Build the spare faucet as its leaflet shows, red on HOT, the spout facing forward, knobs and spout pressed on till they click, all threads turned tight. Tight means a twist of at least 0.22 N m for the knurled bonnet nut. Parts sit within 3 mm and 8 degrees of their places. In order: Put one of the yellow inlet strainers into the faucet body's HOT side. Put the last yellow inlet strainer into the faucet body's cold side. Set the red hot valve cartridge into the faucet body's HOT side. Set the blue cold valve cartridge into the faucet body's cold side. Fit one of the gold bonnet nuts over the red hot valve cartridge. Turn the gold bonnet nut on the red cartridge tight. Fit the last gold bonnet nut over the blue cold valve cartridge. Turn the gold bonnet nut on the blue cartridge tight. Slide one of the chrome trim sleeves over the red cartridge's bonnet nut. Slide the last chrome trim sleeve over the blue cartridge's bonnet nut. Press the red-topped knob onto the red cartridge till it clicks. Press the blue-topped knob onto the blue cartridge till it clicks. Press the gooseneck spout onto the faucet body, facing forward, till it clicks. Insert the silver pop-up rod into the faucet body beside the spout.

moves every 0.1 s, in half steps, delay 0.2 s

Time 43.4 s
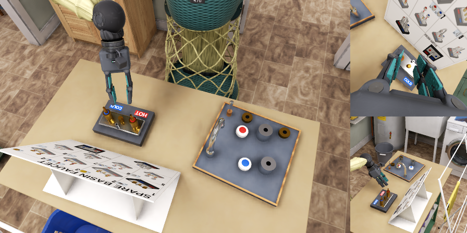C561 R456662363501586449403489480036e359594462

R611494498514472507503e568470426
R612500500513472505500
R611504498511472506503
R613508497512474508500
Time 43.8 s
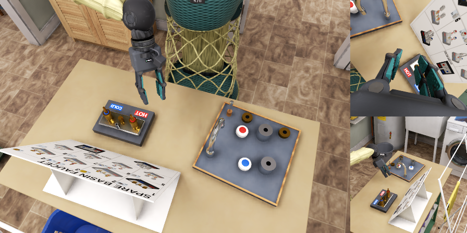C561 R481660363505591460410487458042e374587445

R612510500512474508504
R612516500511474506500e583502430
R607520500511474506500e583512432
R607526498511472506500
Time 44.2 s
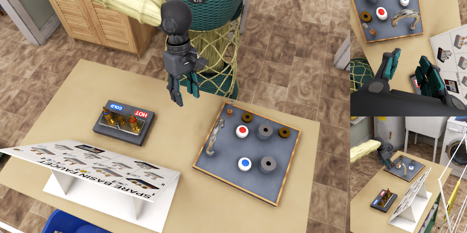C561 R506663362507595470422487439049e393584428

R607530500511472506500
R605536499512472508500
R601546501515470509500
R594556499514468507500
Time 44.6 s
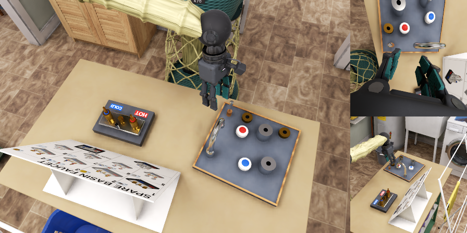C561 R529669362507598481437489423049e414587414

R588564500514468507500
R572570500515468509500
R557572501512468508500e568562461
R536566501510474507500
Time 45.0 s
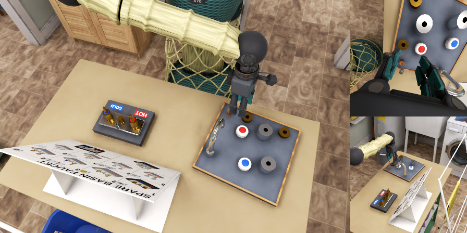C561 R548683362504600494458496409049e435597403

R518552501509482505500
R507528501505490502500
hold
hold
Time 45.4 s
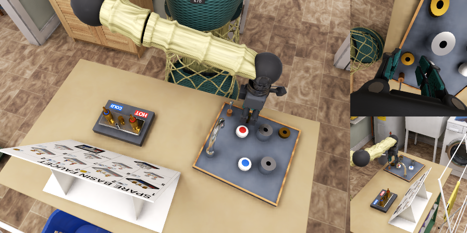C561 R554695362500600501473501404049e442607398

hold
hold
hold
hold
hold
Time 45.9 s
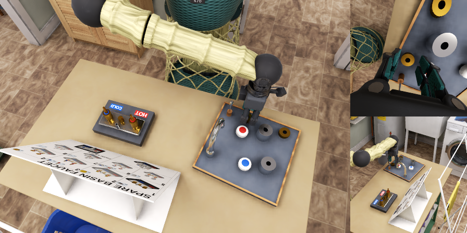C561 R554694362500600501473501404049e442606398

R498500501
hold
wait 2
R499518503
R497532503500500500494
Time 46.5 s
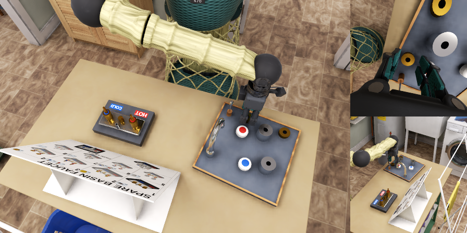C561 R553694362500600501472501404049e442606398

R499524503
R500508500
R501500502
hold
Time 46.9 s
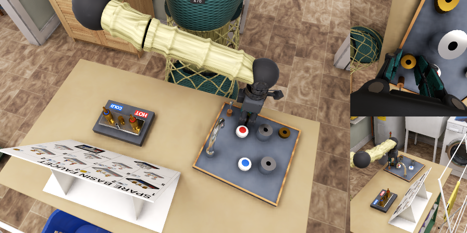C561 R553699363500600501472501404043e442609397

R500500500500500500487
hold
hold
hold
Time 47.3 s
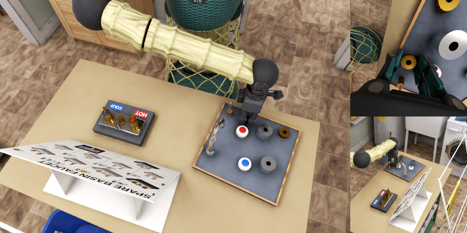C561 R553699363500600501472501404033e442609397

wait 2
R498472501500494500500
R494442501500488500500
R485418500498480501500
R475406498500472500500
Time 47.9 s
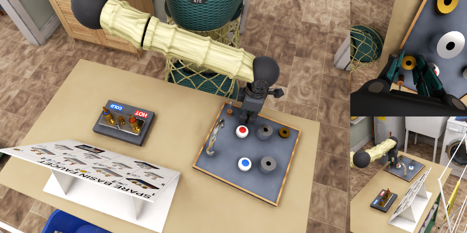C561 R552693363501600501477501403033e440606399

R462400498501468502500
R450404496501466502500
R439410497500464500500
R430418494500462500500
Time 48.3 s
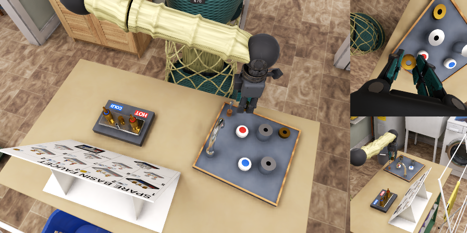C561 R544672362500600500500500400033e432597403

R419428495501462502500e430488529
R412438496503464501500e427498528
R405448492503462501500
R400458492501462502500
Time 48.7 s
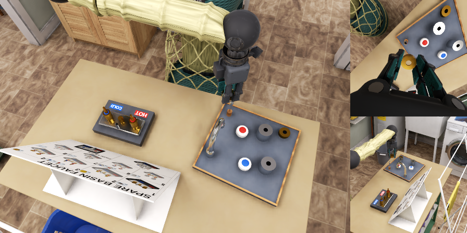C561 R527656361501600500529500404033e416594410

R398468493501464502500
R396476492501464502500
R396486492500462500500
R396496492500462500500e428528539
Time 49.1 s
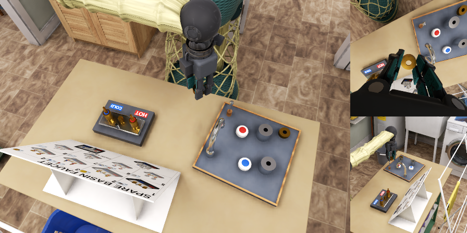C561 R504648360500600501555500417033e399595419

R398504493501462502500e433532537
R403512493501464502500
R409520493501464502500
R412528496501462502500
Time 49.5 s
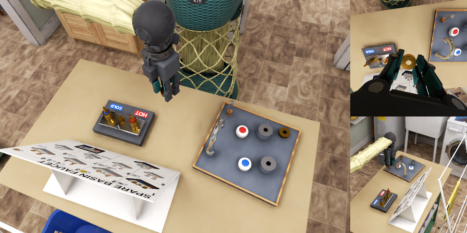C561 R482648358501600501577500436033e383601428

R421536496500462500500
R428542495498464501500
R441546496499464503500
R453550497501466502500e472540517
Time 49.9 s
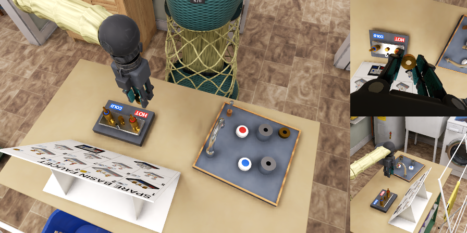C561 R463656357501600501592500460033e372608435

R466550498500470500500
R477546497500474500500
R487540499500480500500
R494534501500486500500
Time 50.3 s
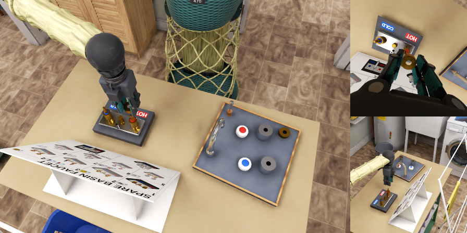C561 R455667356500600501599500483033e367616439

R498526501
R500518500
R502510499
hold
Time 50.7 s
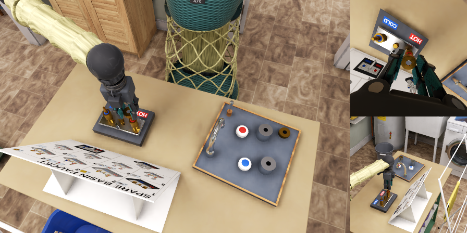C561 R454673356500600501599500490033e366619439

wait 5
R503500501
hold
hold
hold
R501510502
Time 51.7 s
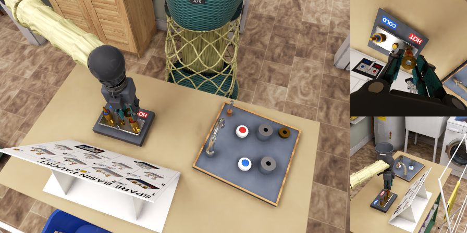C561 R454674356500600501599500489033e367619439

R501524502
R501530502
R501528502
R501520502
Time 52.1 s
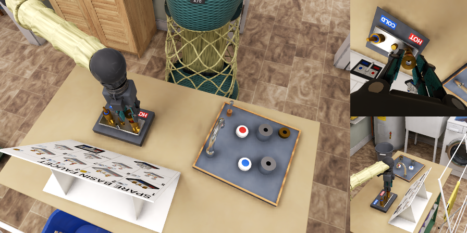C561 R454678356500600501599500489033e366620439

R501514502
hold
hold
hold
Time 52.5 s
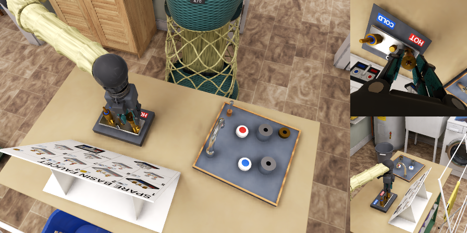C561 R454682356501600501599500489033e366622439

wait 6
R502502499
hold
R503504501
R503506501
R500506500
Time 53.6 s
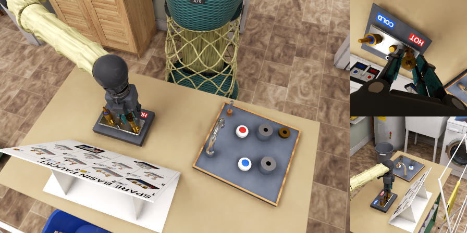C561 R454682356501600501599500489033e366622439

R500504500
R500504500
R502504499
R502506499e499510498
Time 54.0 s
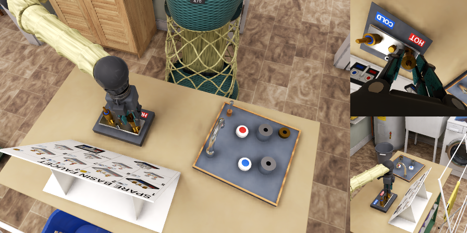C561 R454683356501600501599500489033e366623438

R500510500
hold
hold
R503502501500542500500
